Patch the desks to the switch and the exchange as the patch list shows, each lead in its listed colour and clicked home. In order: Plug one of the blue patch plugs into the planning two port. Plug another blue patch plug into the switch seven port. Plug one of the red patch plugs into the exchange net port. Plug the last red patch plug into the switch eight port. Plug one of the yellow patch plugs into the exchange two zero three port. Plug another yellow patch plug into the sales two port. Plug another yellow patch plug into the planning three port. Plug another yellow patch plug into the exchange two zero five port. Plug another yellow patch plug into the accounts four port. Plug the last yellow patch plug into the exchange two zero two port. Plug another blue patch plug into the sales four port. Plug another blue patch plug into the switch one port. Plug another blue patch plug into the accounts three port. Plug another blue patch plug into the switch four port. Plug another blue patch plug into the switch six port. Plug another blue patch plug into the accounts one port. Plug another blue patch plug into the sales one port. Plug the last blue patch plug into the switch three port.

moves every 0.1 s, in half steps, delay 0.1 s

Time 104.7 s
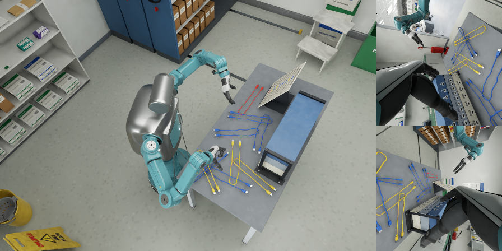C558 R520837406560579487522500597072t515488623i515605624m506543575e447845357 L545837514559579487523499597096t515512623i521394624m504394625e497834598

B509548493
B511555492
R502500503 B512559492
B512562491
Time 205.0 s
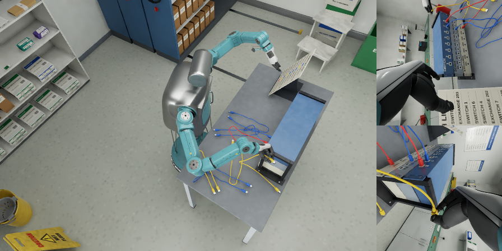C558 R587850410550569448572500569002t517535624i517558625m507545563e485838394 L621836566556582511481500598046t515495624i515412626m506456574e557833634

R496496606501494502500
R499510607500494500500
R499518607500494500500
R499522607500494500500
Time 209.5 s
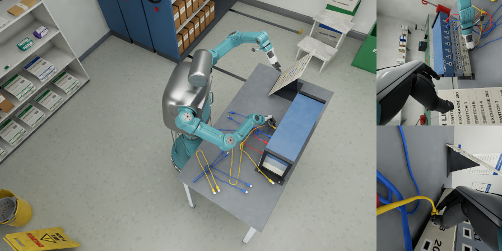C558 R619918496559570459556501583002t517534624i517558625m507545563e529868444 L621836566556582511481500598046t515495624i515412626m506456574e557833634

R509500495
R510500494
R510500494
R508500493
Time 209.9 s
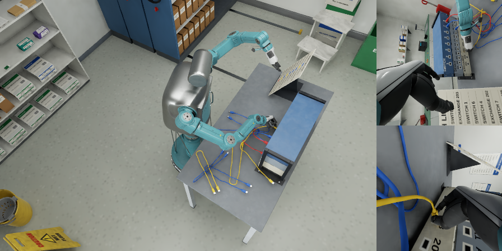C558 R621918495559570459556501583002t515534624i517557625m507545563e530867444 L621836566556582511481500598046t515495624i515412626m506456574e557833634

R508500493
R509500492t505527489i504474487
R511500491
R511500491500500500500
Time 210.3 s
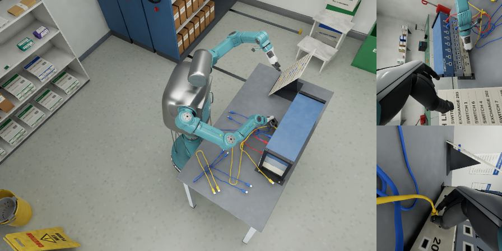C558 R622918494559570460556500583003t517533624i516557625m507545563e530867445 L621836566556582511481500598046t515495624i515412626m506456574e557833634

hold
hold
hold
R510500490
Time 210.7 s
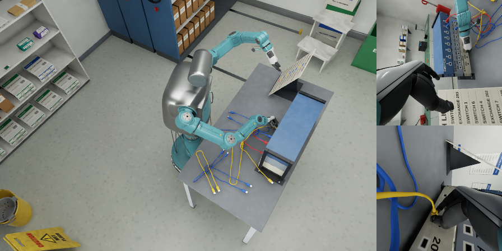C558 R623918494559570460556500583003t517533624i516557625m507545563e530867445 L621836566556582511481500598046t515495624i515412626m506456574e557833634

R516500484499498498500t502530487i505472486
R520502482
R522502478
R521502476i505472485
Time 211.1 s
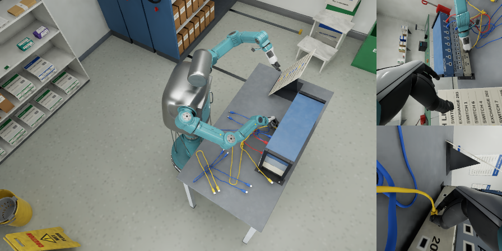C558 R624918494560570461554500584003t519533624i517556625m507545563e531866445 L620836566556582511481500598046t515495624i515412626m506456574e557833634

R521504476499500498500
R520504482499502498500
R518500483497506499500
hold
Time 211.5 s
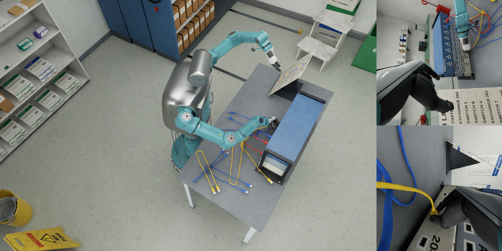C558 R624918493559570461555500584003t519533624i516556624m507545563e531866446 L620836566556582511481500598046t515495624i515412626m506456574e557833634

R519502480499502498500
R519502480499500498500
hold
hold
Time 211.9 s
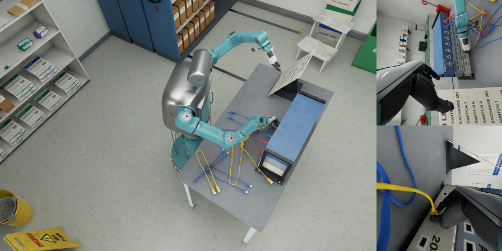C558 R625918493559571461555500584003t520532624i516555624m507545563e531866445 L620836566556582511481500598046t515495624i515412626m506456574e557833634

R510502485t499524490i504479490
R500502488t499509498i501493498
R501502490t500499500i500501500
Rt501498500
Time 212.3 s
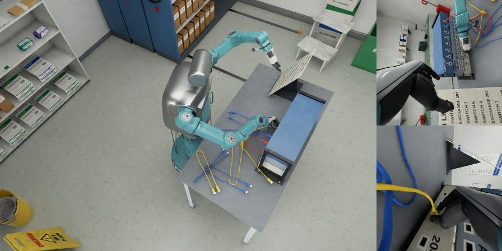C558 R624918493559570461555500584004t519532624i516557625m507545563e531866445 L621836566556582511481500598046t515495624i515412626m506456574e557833634

Rt501498500i500501499
R500498496t500497500i500500499
R491474501t499494500i499505500m500500502
R483446507t497496500i499507500m500500504
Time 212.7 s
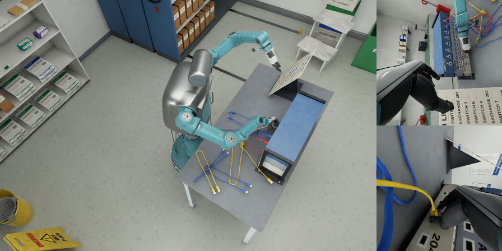C558 R624916492559570460555500583009t519529624i516561625m507545563e531865444 L621836566556582511481500598046t515495624i515412626m506456574e557833634

R476426514t497497500i499507500m500499504
R472416516t497499500m500499507e507458475
R469408518t498500500i500502501e509452476
R467400519m499501504e510450481
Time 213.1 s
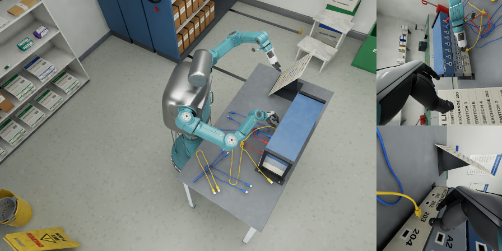C558 R618899495560570460555500583015t516526624i515568625m507543570e532858438 L621836566556582511481500598046t515495624i515412626m506456574e557833634

R464398518m499500502
R465396515m500500502
R464398514m500500502
R464398514m500500502
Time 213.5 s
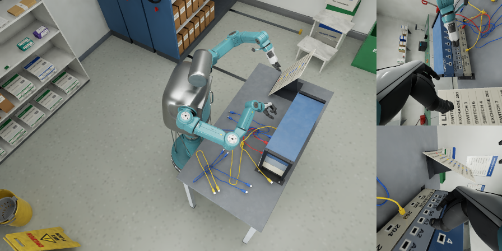C558 R610877499560570460555500583015t516526624i515568626m506544573e533847435 L621836566556582511481500598046t515495624i515412626m506456574e557833634

R462398510e506440494
R462398506501500502500e504438495
R458400499e499440491
R456404491502500503500
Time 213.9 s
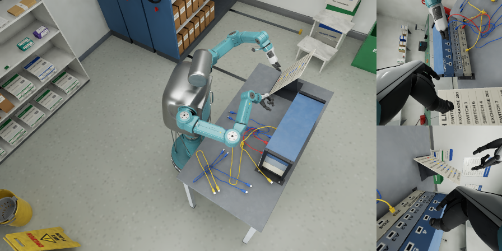C558 R602855500559570461555500584015t516526624i515568626m506544574e534835434 L621836566556582511481500598046t515495624i515412626m506456574e557832634

R453410474502502503500
R450422457503502505500
R451452431504502507500
R454486411504502507500
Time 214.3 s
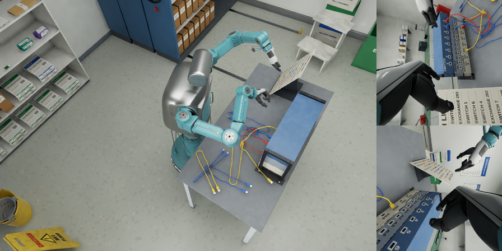C558 R591840491557573462556500583015t516526624i515568626m506544574e529827425 L621836566556582511481500598046t515495624i515412626m506456574e557832634

R458512402504502507500
R462528402504502507500
R466540404504502507500
R468550408504502507500
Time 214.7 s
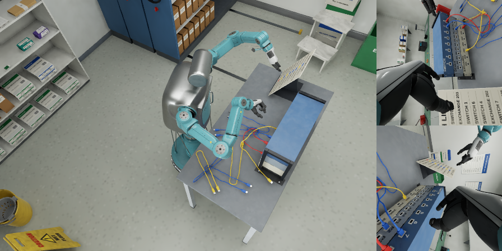C558 R583844471553576464557500583015t516526624i515568626m506544574e515833409 L621836566556582511481500598046t515495624i515412626m506456574e557832634

R471560413504502507500e415532440
R476568417504502507500e414530450
R481578428e421532462
R488586440502500503500
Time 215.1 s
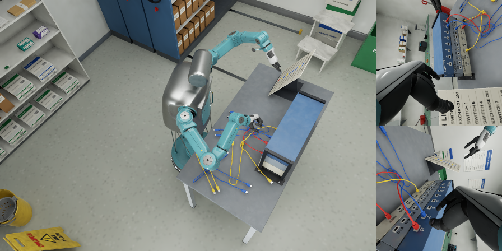C558 R577859454550579465557500582015t516526624i515568626m506544574e497840398 L621836566556582511481500598046t515495624i515412626m506456574e557832634

R494596450503500505500
R500600456
R502604464
R505604469499502503500
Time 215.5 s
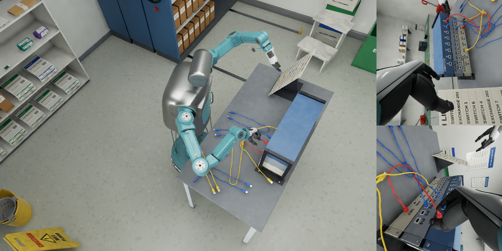C558 R577880444548581466557500582015t516526624i515568626m506544574e486848395 L621836566556582511481500598046t515495624i515412626m506456574e557833634

R508606474
R510606478501500502500
R510602481
R510596485
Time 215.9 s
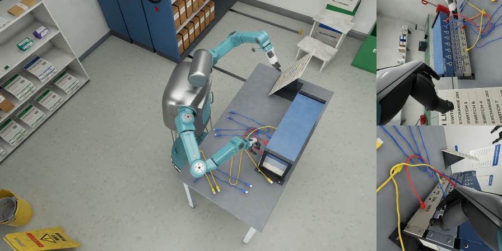C558 R579902439547582467558500582015t516526624i515568626m506544574e483856397 L621836566556582511481500598046t515495624i515412626m506456574e557833634

R509586488
R510578490
R509566492
R506554494e508516509
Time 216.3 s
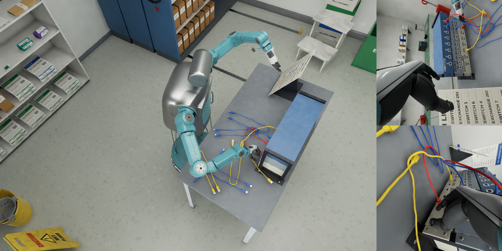C558 R581919437547582467558500582015t516526624i515568626m506544574e484863399 L621836566556582511481500598046t515495624i515412626m506456574e557833634

R502532496
R502510499
hold
hold
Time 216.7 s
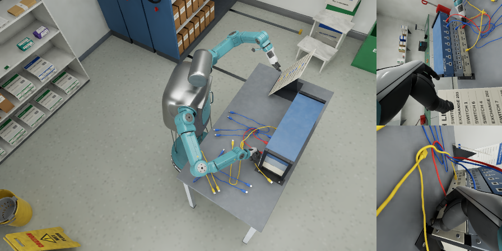C558 R581923437547582467558500582015t516526624i515568626m506544574e485864400 L621836566556582511481500598046t515495624i515412626m506456574e557833634

hold
R501504502
R501508502
R500510504501500502500
R500512504
R502512503
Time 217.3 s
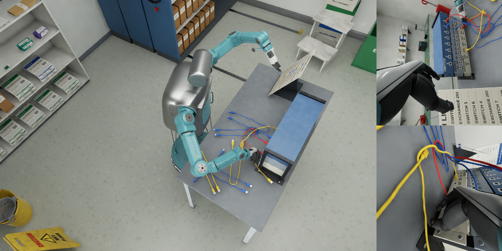C558 R581925437546582467558500582015t516526624i515568626m506544574e485865401 L621836566556582511481500598046t515495624i515412626m506456574e557833634

R502512503
R499510503
R499512503
R500512500
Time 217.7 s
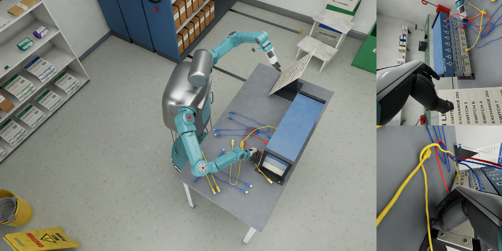C558 R581927438546582467558501582015t515526624i515568626m506544574e486866401 L621836566556582511481500598046t515495624i515412626m506456574e557833634

R500510500
R500500500
hold
hold
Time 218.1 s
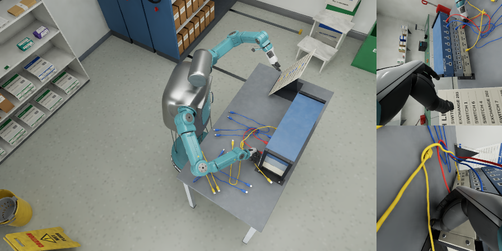C558 R581928438546582467558501582015t514526624i515568626m506544574e486866402 L621836566556582511481500598046t515495624i515412626m506456574e557833634

hold
Rt502501501
hold
R497500495
R488500486
R479500480
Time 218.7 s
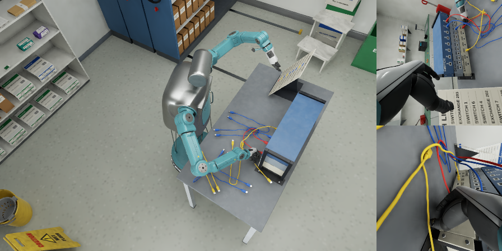C558 R581927438546582467558501582013t515528625i515568626m506544574e485866401 L621836566556582511481500598046t515495624i515412626m506456574e557833634

R471502473503500501500
R466502469t502498500
R461500465500500500500t501497500
R471488473
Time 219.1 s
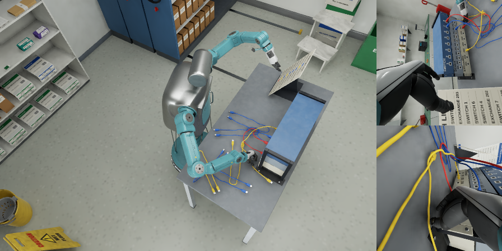C558 R575927432546583468558500582012t516529625i515568626m506544574e478862398 L621836566556582511481500598046t515495624i515412626m506456574e557833634

R492468491
R508450507
R510448510t499500500
R508454507
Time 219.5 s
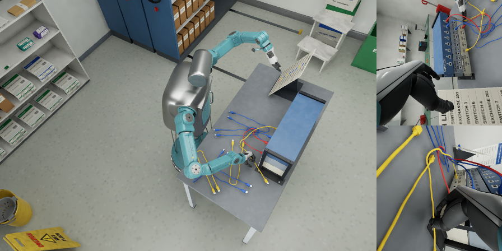C558 R573920430546582467558500582015t516526625i515568626m506544574e477858396 L621836566556582511481500598046t515495624i515412626m506456574e557833634

R506460503
R504472502
R501486502
hold
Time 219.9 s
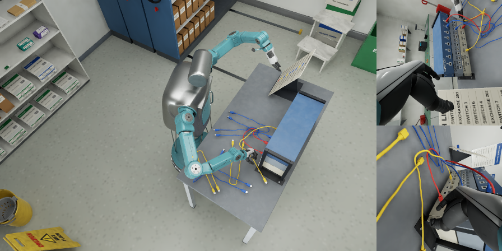C558 R574913431546582467558500582015t515526625i515568626m506544574e477856395 L621836566556582511481500598046t515495624i515412626m506456574e557833634

hold
R500472500t500504500i500497500
R500444500t500506500i500494500
R501422502t500506500
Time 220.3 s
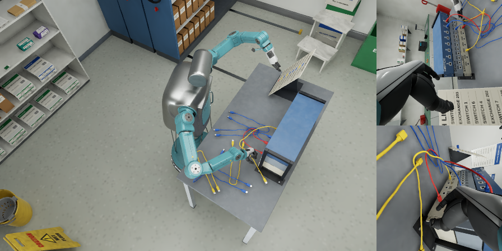C558 R574909431546582467558500582013t515527625i515567626m506544574e476853394 L621836566556582511481500598046t515495624i515412626m506456574e557833634

R501414502t500506500i500494500
R500406500t500505500i501494500
R499400503t500503499i501496499
R498396504t501512496i502487496m500500498
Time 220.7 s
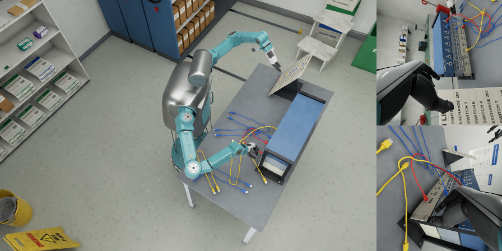C558 R574890431546582467558500582002t516534625i516559626m506544574e476847393 L621836566556582511481500598046t515495624i515412626m506456574e557833634

R499396505t500503499i500496499m500500501
R497396506t500509497i501492497m500500498e512462497
R494400513t500506498i501494498m500500497
R488416528t501512496i502489496
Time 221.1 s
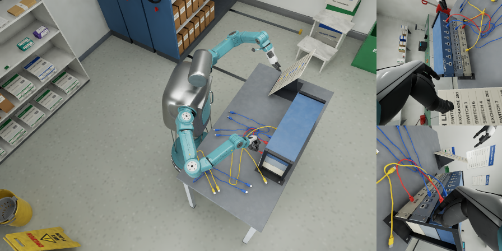C558 R573868433546582467558500582000t516540623i517552624m506544573e479839392 L621836566556582511481500598046t515495624i515412626m506456574e557832634

R487446542t500504499i500496499m500500497
R495508540t500496502i499506502m500500503
R507568528t499495502m500500502
R514600517
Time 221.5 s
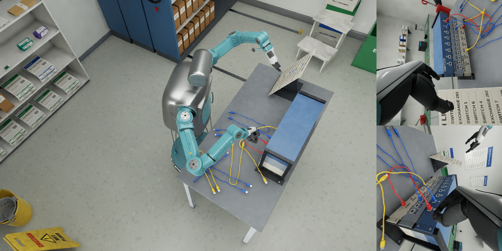C558 R572862440546582467558500582000t515539624i516554625m506544572e483840393 L621836566556582511481500598046t515495624i515412626m506456574e557832634

R517604506m500500502
R519604501t500499500
R518602499
R516604496e502534508
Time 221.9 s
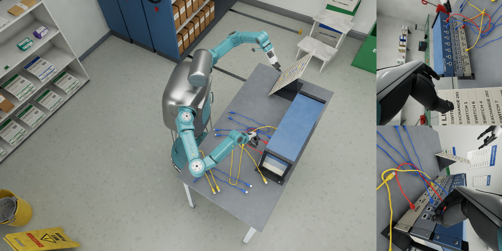C558 R575884442546583467558500582000t515536624i516557626m506544574e483849395 L621836566556582511481500598046t515495624i515412626m506456574e557832634

R517602493
R516596491
R514590492
R512582493
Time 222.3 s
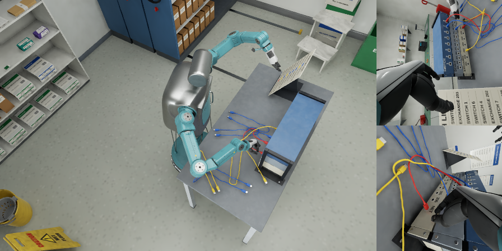C558 R579905440546583467558500582000t515536624i516557626m506544574e485857397 L621836566556582511481500598046t515495624i515412626m506456574e557832634

R512574493
R510562494
R508550493
R505530497
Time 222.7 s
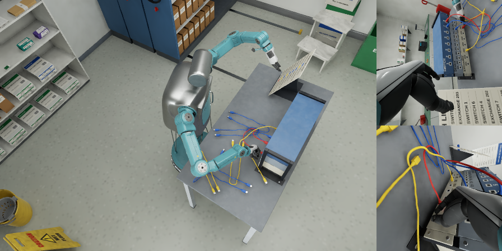C558 R581920439546583467558500582000t515536624i516557626m506544574e486862400 L621836566556582511481500598046t515495624i515412626m506456574e557832634

hold
hold
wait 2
R500500500
R500504500
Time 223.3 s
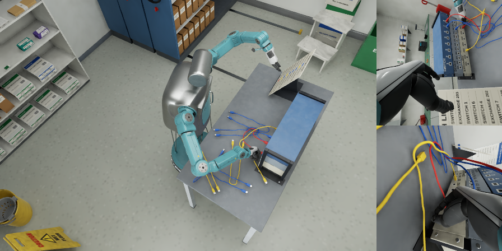C558 R582923438546583467558500582000t515536624i516557626m506544574e486863400 L621836566556582511481500598046t515495624i515412626m506456574e557832634

R500510500
R500512500500498500500
R499512498
R499512498
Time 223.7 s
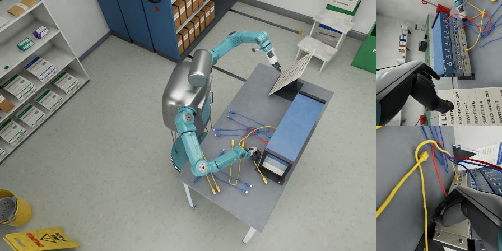C558 R582925438546582468557500582000t515536624i516557626m506544574e486864401 L621836566556582511481500598046t515495624i515412626m506456574e557832634

R498512501
R498512501
R500512500
R500512500
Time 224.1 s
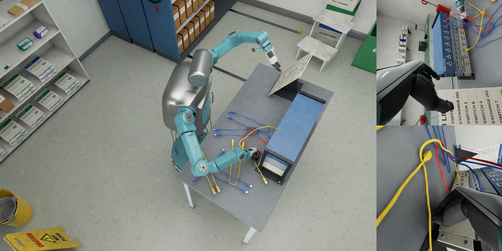C558 R581928438546582468557500582000t515536624i516557626m506544574e486865401 L621836566556582511481500598046t515495624i515412626m506456574e557832634

R500510500
R499500498
Rt500501500
hold
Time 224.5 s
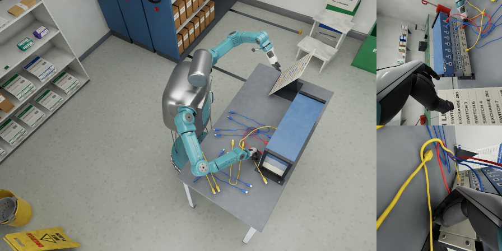C558 R581928438547582468557500582000t515536624i516557625m506544574e486865401 L621836566556582511481500598046t515495624i515412626m506456574e557832634

hold
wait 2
R491500492
R481500483
R474500475
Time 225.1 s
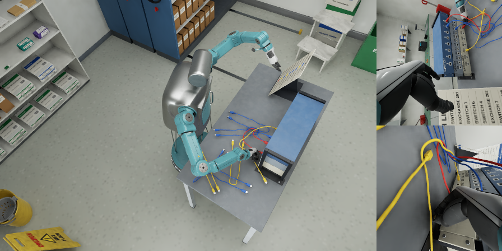C558 R580928437546582468557500582000t515537624i516557626m506544574e484864400 L621836566556582511481500598046t515495624i515412626m506456574e557832634

R470500471
R462500466
R457500462
R453500458
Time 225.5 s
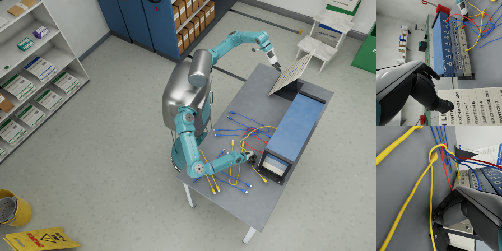C558 R573928431546582468557500582000t515537624i516557626m506544574e477860397 L621836566556582511481500598046t515495624i515412626m506456574e557832634

R452500456
R454498460t500499500
R461492465
R482474485
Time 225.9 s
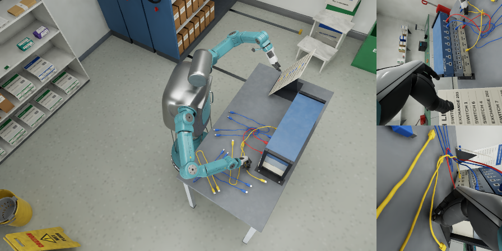C558 R563927422547582468557500582000t515537624i516557626m506544574e468853394 L621836566556582511481500598046t515495624i515412626m506456574e557832634

R504456502
R512450509
R508452507
R505460504
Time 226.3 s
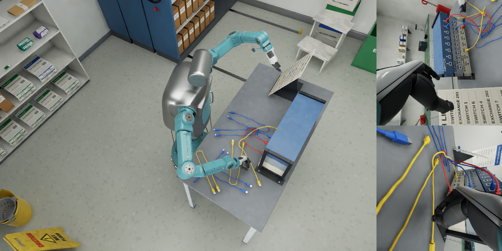C558 R563918422546582468557500582000t515536624i516557626m506544574e467850393 L621836566556582511481500598046t515495624i515412626m506456574e557832634

R504468502
R504480502
hold
hold
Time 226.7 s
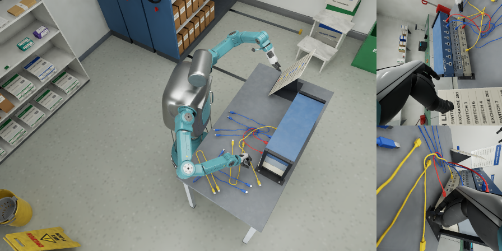C558 R564913423546583468557500582000t515536624i516557626m506544574e466848393 L621836566556582511481500598046t515495624i515412626m506456574e557832634

hold
R500472500t500494500i499505500
R501446497500502500500t500490500i499510500
R499442491499512498500
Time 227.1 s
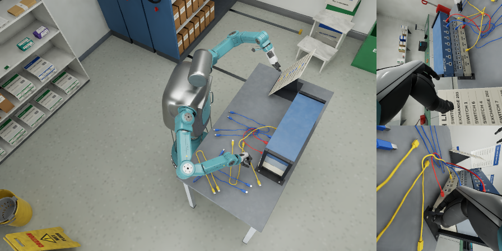C558 R564907422546582467557500582005t515532624i516561626m506544574e465846392 L621836566556582511481500598046t515495624i515412626m506456574e557832634

R498458489498522497500
R500484484494532494500
R501510481493536492500
R501524481493536492500
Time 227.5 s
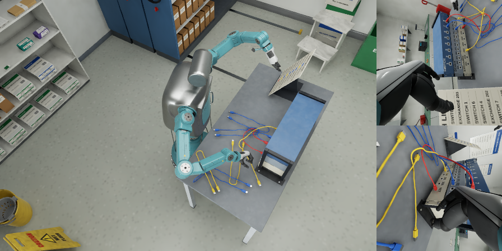C558 R564903419541580456573500568014t515527624i515567626m506544574e464846392 L621836566556582511481500598046t515495624i515412626m506456574e557832634

R501526481492538493500
R502526483492538493500
R502528483492538493500
R505530481491536496500e529536511
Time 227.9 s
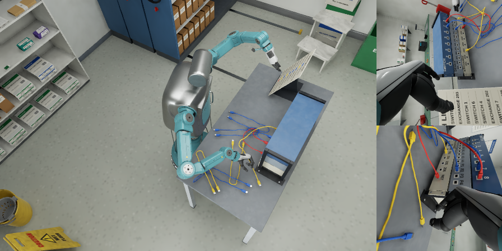C558 R563908414531575441589499546014t515527624i515567626m506544574e468854394 L621836566556582511481500598046t515495624i515412626m506456574e557832634

R510532478492532498500e535534512
R522536474492530498500
R530542471493524500500
R534540471495514499500
